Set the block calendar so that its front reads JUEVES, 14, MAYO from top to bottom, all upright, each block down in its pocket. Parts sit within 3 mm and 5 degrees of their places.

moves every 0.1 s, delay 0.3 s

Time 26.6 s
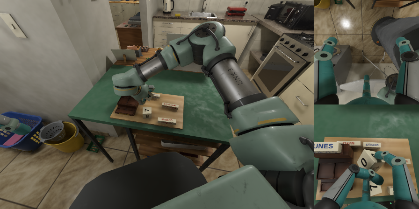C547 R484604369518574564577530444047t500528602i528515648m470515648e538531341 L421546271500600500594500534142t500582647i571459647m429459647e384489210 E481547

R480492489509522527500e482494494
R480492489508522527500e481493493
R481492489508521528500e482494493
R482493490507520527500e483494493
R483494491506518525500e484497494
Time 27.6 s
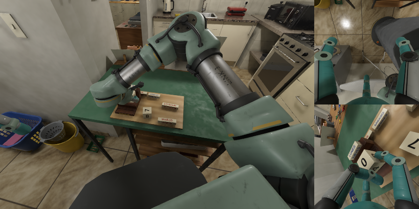C547 R466599362506567574488574434047t500528602i528515648m470515648e522525335 L421546271500600500594500534142t500582647i571459647m429459647e384489211 E481547

R504509509
hold
R501499499
hold
hold
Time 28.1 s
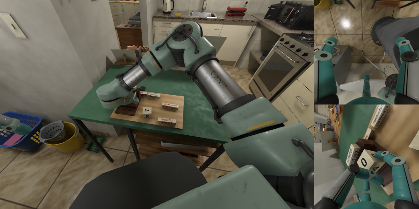C547 R465606367505566575480574436047t500528602i528515648m470516648e522530336 L421546271500600500594500534142t500582647i571459647m429459647e384489210 E481547

R501501499502501500500
R501504499504502501500
R501506498
R501505499
R502503499501500500500
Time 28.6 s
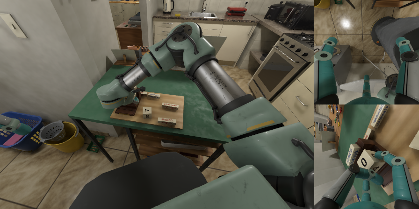C547 R465606367505565576479575437047t500528602i528515648m470516648e522531336 L421546271500600500594500534142t500582647i571459647m429459647e384489211 E481547

hold
R504500499500500499500
R504500499499500497500
R502500501499500493500
R499500503499500490500
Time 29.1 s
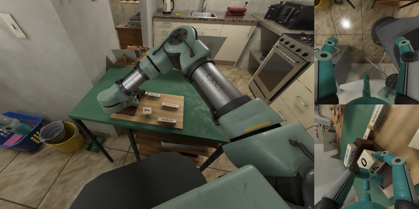C547 R465608367505563577478576439047t500528602i528515648m470516648e520533336 L421546271500600500594500534142t500582647i571459647m429459647e384489211 E481547

R498500502501500491500
R498500500504500494500
R499501497507500497500
R500502496509500498500
R500503496507500499500
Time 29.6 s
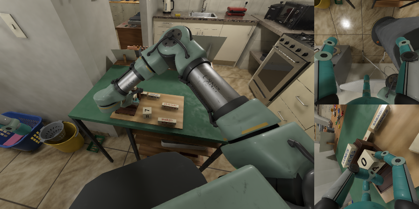C547 R466609368512562577487578439047t500528602i528515648m470515648e516532334 L421546271500600500594500534142t500582647i571459647m429459647e384489211 E481547

R500502497505500499500
R501501498
hold
hold
hold
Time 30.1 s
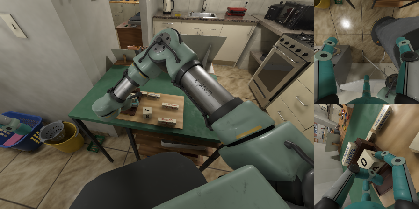C547 R465610367514554583489584447047t500528602i528515648m470516648e510533332 L421546271500600500594500534142t500582647i571459647m429459647e384489211 E481547

R501499499
hold
hold
R502499498
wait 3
Ri506503500m494503500
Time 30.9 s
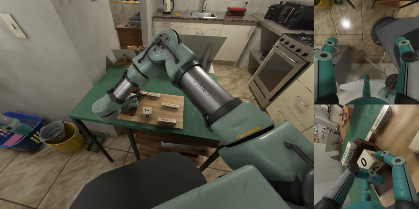C547 R465610367514554583489584447047t500528602i528514648m470515648e509534331 L421546271500600500594500534142t500582647i571459647m429459647e384489211 E481547

hold
Ri506504501m493504501
R501499500i505504500m495504500
Ri504504499m496504499
hold
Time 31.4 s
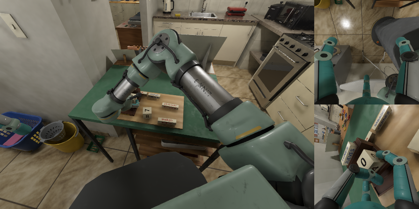C547 R465610367514554583489584447053t500528602i533517648m466517648e509533331 L421546271500600500594500534142t500582647i571459647m429459647e384489211 E481547

Ri503503499m499502499
hold
hold
R501488499
R501476499
R501463499
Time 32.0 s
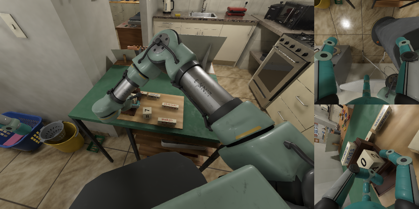C547 R465610367514554583489584447062t500528602i538522647m461522647e509534331 L421546271500600500594500534142t500582647i571459647m429459647e384489211 E481547

R503457499499499499500
R507462498493495494500
R511471497487489488500
R514485496483484484500
R516493495481481483500
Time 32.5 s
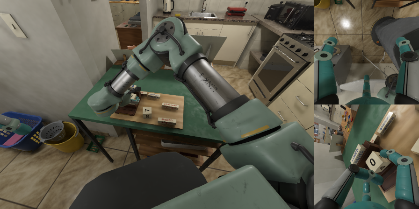C547 R465600367514554583490584447062t500528602i539522647m461522647e512526331 L421546271500600500594500534142t500582647i571459647m429459647e384489211 E481547

R516499494480479483500
R516500493480478483500
R516500492481477484500
R516500492481476486500
R516501492482475487500
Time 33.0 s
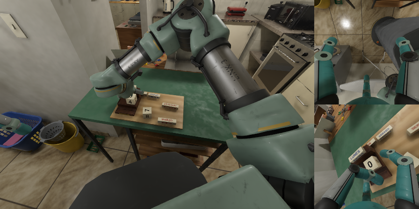C547 R470593365510570571522568430062t500528602i539522647m461522647e525517333 L421546271500600500594500534142t500582647i571459647m429459647e384489211 E481547

R517501492482474489500
R518501491482473489500
R518500491482472491500
R517500490483472492500
R517501490483471494500
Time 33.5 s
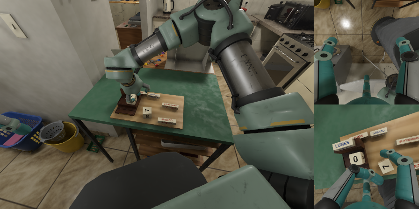C547 R477595361505586551562538431062t500528602i539522647m461522647e538515335 L421546271500600500594500534142t500582647i571459647m429459647e384489211 E481547

R518501489484471495500
R519501489484471496500
R518500490485472498500
R517499490486473499500
R515499491488476500500
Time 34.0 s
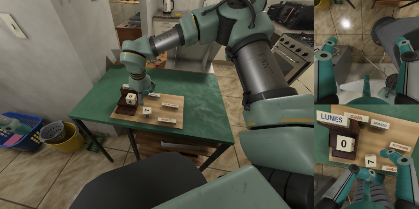C547 R484596356499596527590513458062t500528602i539522647m461522647e551516337 L420546271500600500594500534142t500582647i571459647m429459647e384489211 E481547

R514499491490479501500
R511502493492483501500
R509504495494487501500
R506504496496492501500
hold
